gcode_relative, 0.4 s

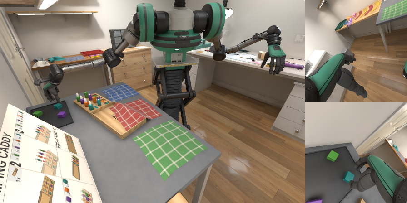R 74 -802 68, -2 0 -100, -54 -84 1, 40, tips 15 19 125, 23 74 125, 6 74 126, -10 40 66, -21 39 60. L 240 502 222, 0 0 -100, -94 34 0, 96, tips 15 12 123, 21 -106 124, 4 -106 125, -13 -107 122, -28 -104 102. Base. Camera 940 -320 512, -84 14 -52, 18 98 -2

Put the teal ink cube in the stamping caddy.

T1 G91 G1 X0.3 Y0.8 Z-9.1 A0.0 B0.0 C0.0 S50.7
T1 M100 (thumb) 0.1 -6.1 0.0
T1 M100 (index) 0.0 6.7 0.0
T1 M100 (middle) 0.0 7.0 0.0
